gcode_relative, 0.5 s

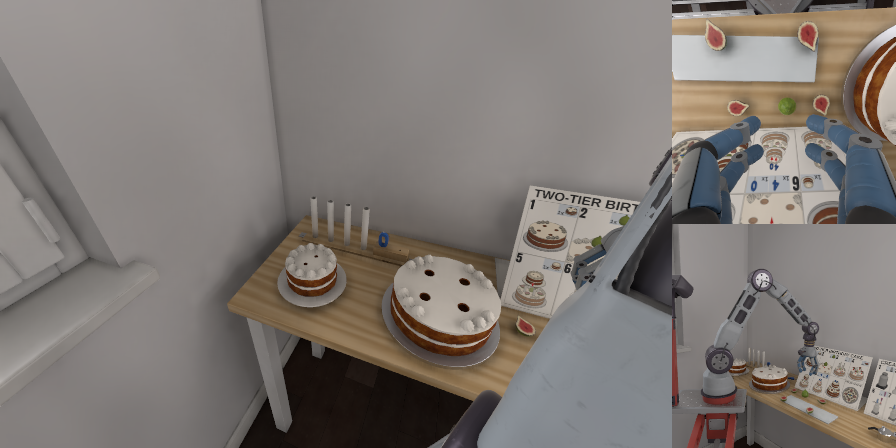R 425 -473 162, 0 0 -100, 75 66 0, 50, tips 18 -33 147, 18 33 146, -18 33 146, -18 -33 146. Base. Head -26 34. Camera 305 152 581, 74 -36 -57, -43 -90 0

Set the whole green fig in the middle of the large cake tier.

G91 G1 X-1.8 Y-0.3 Z-44.6 A0.0 B0.0 C0.0 S50.4
